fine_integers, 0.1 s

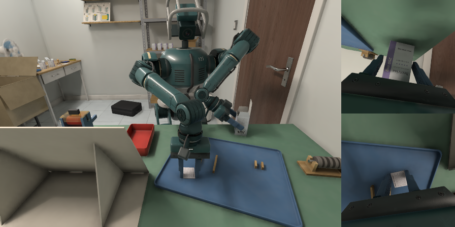R 646 -188 17, 6 -2 -100, -29 -96 0, 37. L 455 114 49, 44 72 -54, -85 52 0, 78. Base. Camera 1025 -330 424, -87 21 -44, 24 97 -3
64553,-18773,1663,30956,-4544,932,3658,45486,11418,4933,-10746,19174,5881,7785,0,0,0

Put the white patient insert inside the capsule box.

64582,-18797,1767,30933,-4558,929,3380,45455,11281,5023,-10745,19177,5887,7785,1,12,-4
